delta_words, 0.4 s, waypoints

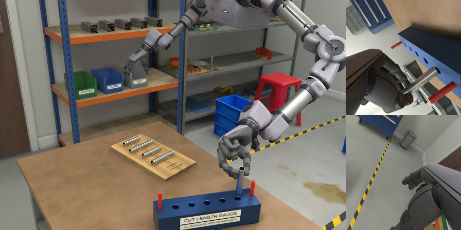R -186 568 1821, 0 100 0, -94 0 -35, 96, tips 15 -12 123, 26 105 124, 5 106 125, -16 106 122, -40 102 103. L 180 489 743, 14 23 -96, 98 -14 10, 10, tips 16 -32 124, 21 -58 125, 5 -57 126, -12 -43 56, -28 -40 52. Base. Camera 631, 1 41 91, 100 -2 0

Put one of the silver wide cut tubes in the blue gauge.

L left 5 down 5 near 7 tipnear 1 cw 2 tipright 3 close 10t502481494i499509497m500510496r500500501l500500501 B500500500
